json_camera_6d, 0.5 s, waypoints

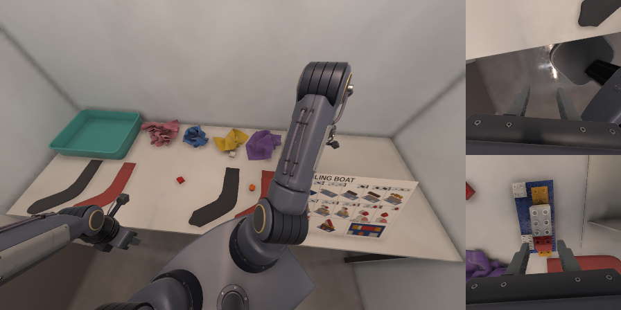R 342 28 820, -1 57 82, -7 82 -57, 46. L -341 277 550, 0 58 82, 94 28 -20, 44. Base. Head -33 55. Camera 811, 0 -58 -82
{"right": {"position": [0.342, 0.028, 0.820], "rotation": [0.997, 0.066, -0.030, -0.072, 0.816, -0.574], "gripper": 0.046}, "left": {"position": [-0.341, 0.277, 0.550], "rotation": [0.346, -0.765, 0.543, 0.938, 0.283, -0.199], "gripper": 0.044}, "base": [0.000, 0.000, 0.000], "head": [-0.568, 0.954]}

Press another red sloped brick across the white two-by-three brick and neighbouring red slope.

{"right": {"position": [0.245, 0.018, 0.793], "rotation": [0.999, -0.031, 0.037, 0.047, 0.812, -0.582], "gripper": 0.046}, "left": {"position": [-0.341, 0.277, 0.551], "rotation": [0.346, -0.765, 0.543, 0.938, 0.283, -0.199], "gripper": 0.044}, "base": [0.000, 0.000, 0.000], "head": [-0.567, 0.954]}
